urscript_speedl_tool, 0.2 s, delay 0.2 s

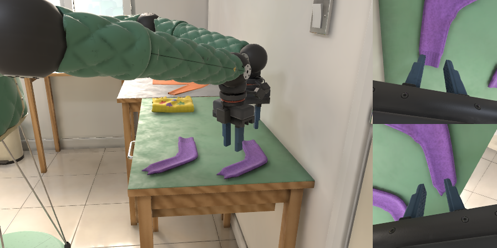R 128 363 810, 5 100 4, 61 0 -79, 33. L 200 362 958, 0 100 -7, -100 0 -3, 33. Base. Camera 1220, 0 35 94, 100 0 0

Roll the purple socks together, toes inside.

speedl(in_tool([0.001, 0.022, 0.027, 0.00, -0.02, -0.03]), a=5) # right
rq_move(179) # right
speedl(in_tool([0.020, -0.015, 0.026, -0.01, -0.02, -0.09]), a=5) # left
rq_move(178) # left
set_base([0.000, 0.000, 0.00])
